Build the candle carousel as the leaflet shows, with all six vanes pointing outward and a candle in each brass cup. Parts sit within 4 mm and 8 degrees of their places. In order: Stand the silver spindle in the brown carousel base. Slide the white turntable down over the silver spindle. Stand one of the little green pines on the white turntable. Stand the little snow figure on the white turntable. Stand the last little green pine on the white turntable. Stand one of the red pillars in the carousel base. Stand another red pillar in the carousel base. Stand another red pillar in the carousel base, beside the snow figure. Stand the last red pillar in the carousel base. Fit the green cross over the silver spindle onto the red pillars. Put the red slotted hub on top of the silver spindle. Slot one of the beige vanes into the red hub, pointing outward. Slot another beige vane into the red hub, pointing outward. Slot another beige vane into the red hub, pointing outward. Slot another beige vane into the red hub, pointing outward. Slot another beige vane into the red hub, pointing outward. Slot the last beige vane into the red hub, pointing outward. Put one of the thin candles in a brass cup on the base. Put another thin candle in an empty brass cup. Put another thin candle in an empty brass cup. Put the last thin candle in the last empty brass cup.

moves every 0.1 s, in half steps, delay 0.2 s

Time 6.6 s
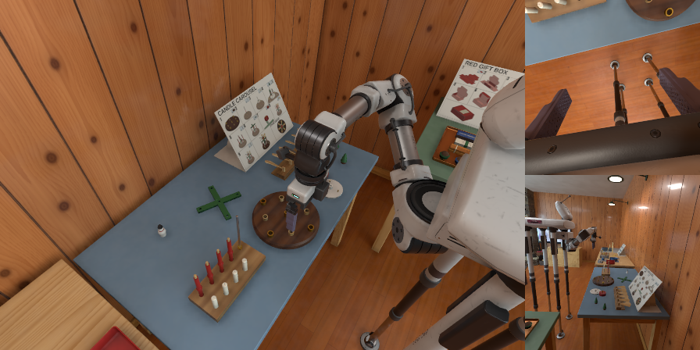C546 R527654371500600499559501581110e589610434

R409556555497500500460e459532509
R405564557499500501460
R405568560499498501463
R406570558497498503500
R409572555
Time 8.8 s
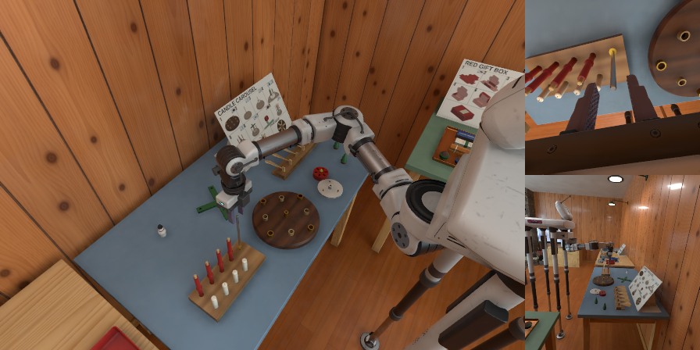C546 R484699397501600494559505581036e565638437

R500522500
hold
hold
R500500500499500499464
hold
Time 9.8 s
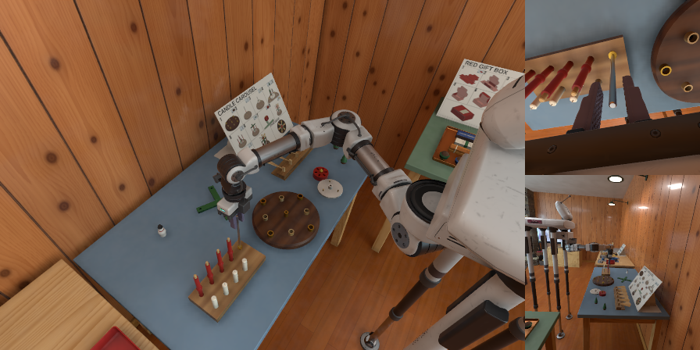C546 R484704396501600493559505581012e565640438

hold
R500498500
R499486501
R500472503
R500458503
R501454501
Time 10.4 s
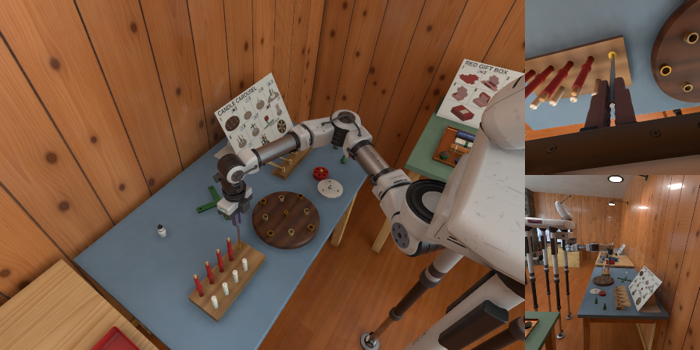C546 R484702397502600493559505581007e565639438

R500458500
R499468501
R500482500
hold
hold
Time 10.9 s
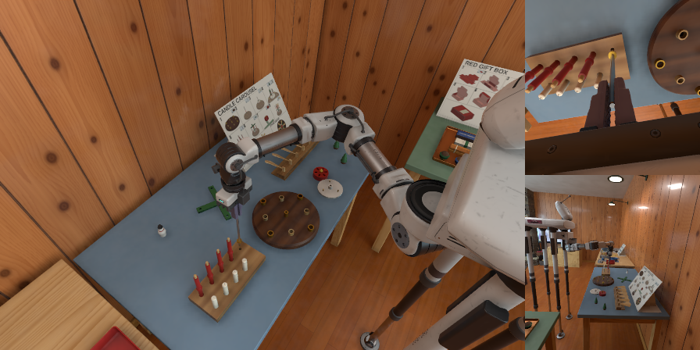C546 R484693397501600493559505581007e565635437

hold
R517490515
R540482531503500500500
R565476551
R584480563503500500500
R597484574503500500500
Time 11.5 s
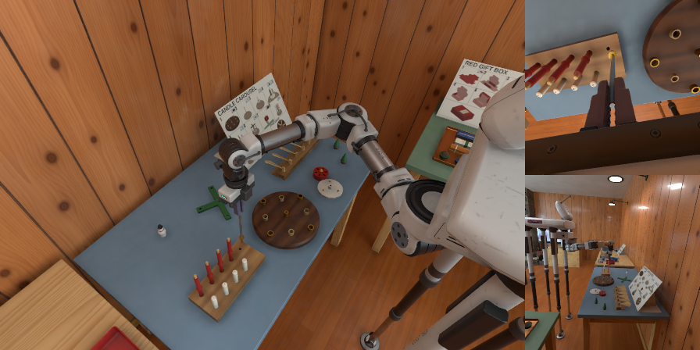C546 R491690402501600494559504581007e574633439

R604486578503500500500
R604490578504500499500
R598494575504500499500
R584500563503500500500
R569504553503500500500
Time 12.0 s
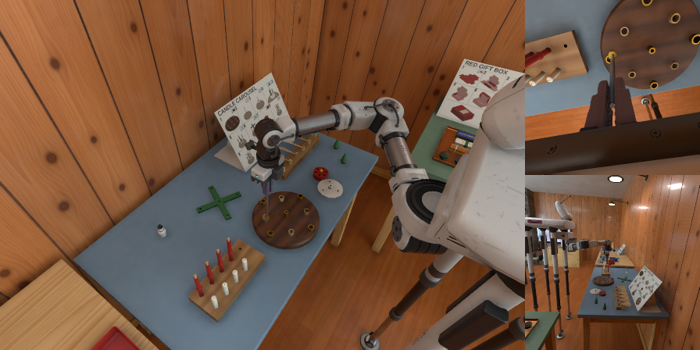C546 R513687419500600497559502581007e603632442

R550512538
R533516524
R515512510
hold
R501500501
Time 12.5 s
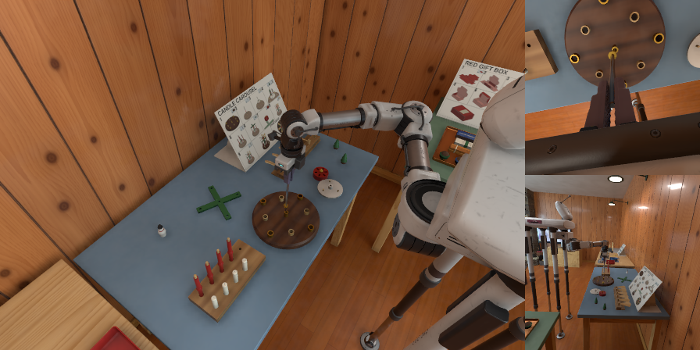C546 R527689430500600499559501581007e617635440

hold
hold
hold
R497508500
R497518500
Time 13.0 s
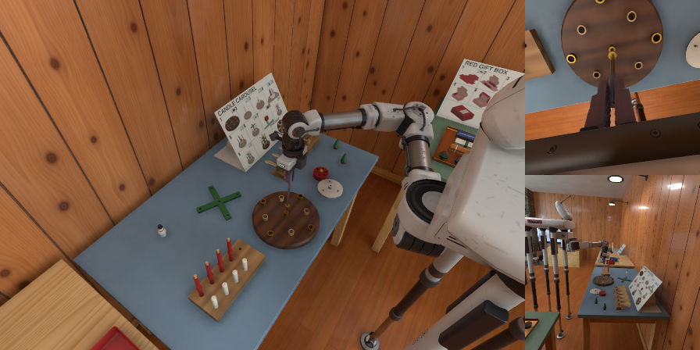C546 R527689430500600499559501581007e617635440

R499520501
R500516500
R500518500
R500524500
R500526500
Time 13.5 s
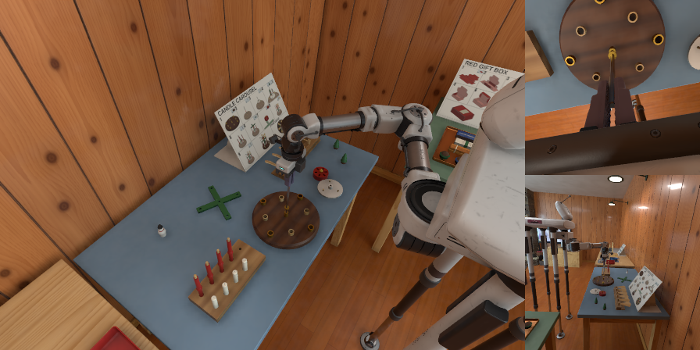C546 R527694430500600499559501581007e616637441

R500522500
R501514499
hold
hold
hold
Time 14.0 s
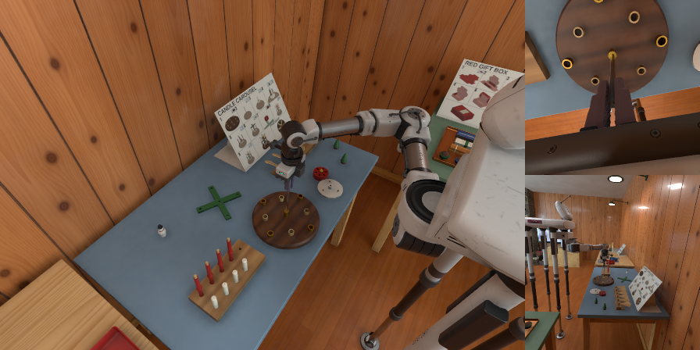C546 R527698430500600499559501581007e617639441

R500500500500500500525
hold
hold
hold
hold
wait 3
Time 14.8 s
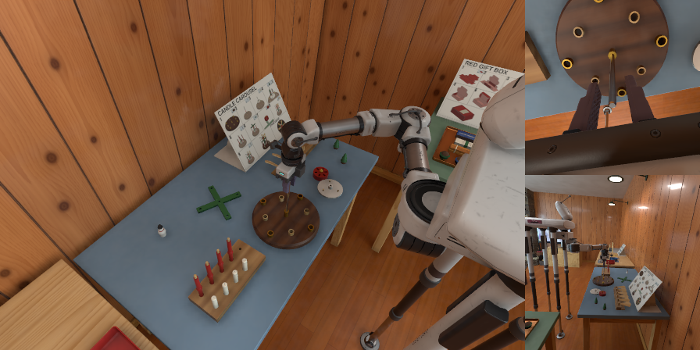C546 R527698430500600499559501581032e617639441

R500496500
R500476500
R499452501500500500508
R504434504499504499500
R514432509496510496500
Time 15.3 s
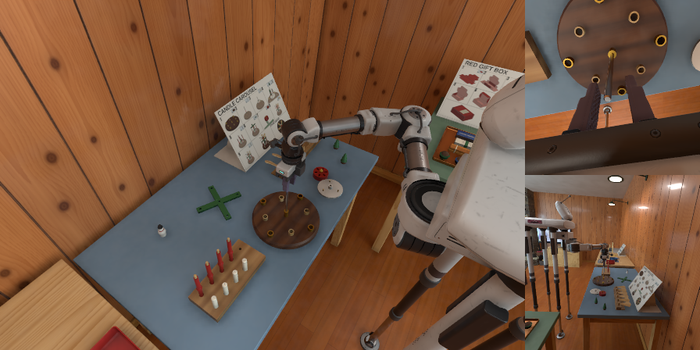C546 R527694430500600499559501581032e617637441

R544460532490526490500
R576496557485542484500
R597530571477560478500
R598544569471570478500e554518485
R590552563465576481500
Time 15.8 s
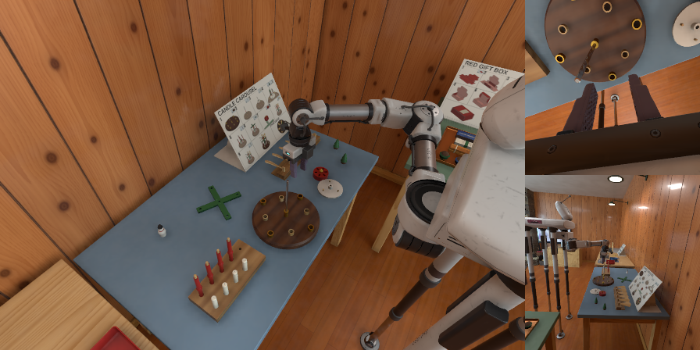C546 R540687439508599488579501562040e625634438

R582552558462576483500
R575552553462576489500
R568552551462574495500
R564552550462572500500
R559552551463572505500
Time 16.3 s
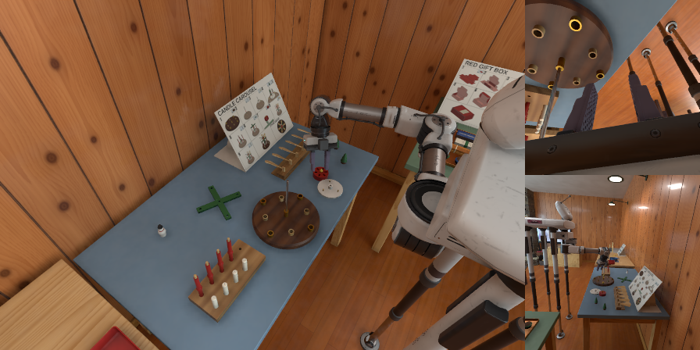C546 R560700454499588452600501501040e637644434

R559556554466570508500
R558560555467568512500
R556568557471564516500
R552574555475560518500
R541574544481550515500
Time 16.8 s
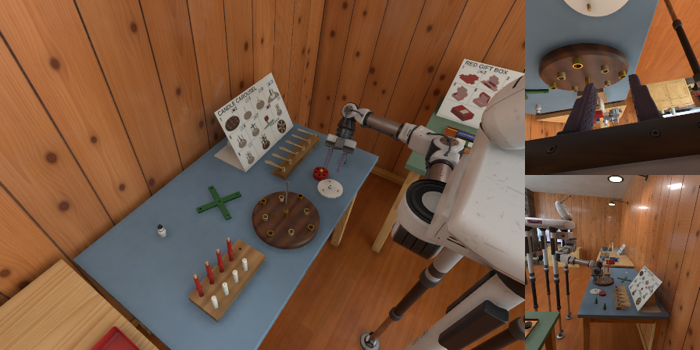C546 R575714468459568440583500444040e647662428

R527570529487536512500e508552482
R508558512493522507500
R496544501497510503500
R492522497
R496508498
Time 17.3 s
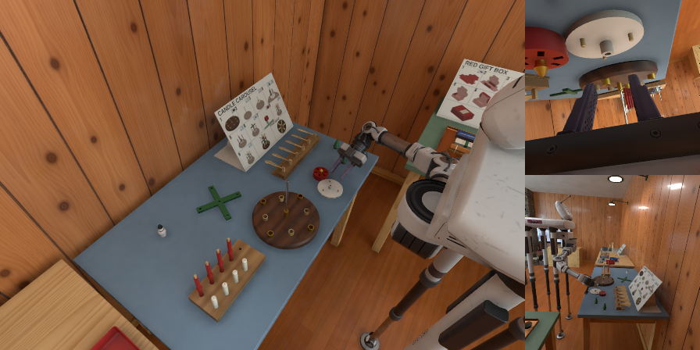C546 R581730474437557447563499423040e649674423

hold
hold
R496516493
R490532487
R485542484
R483540485
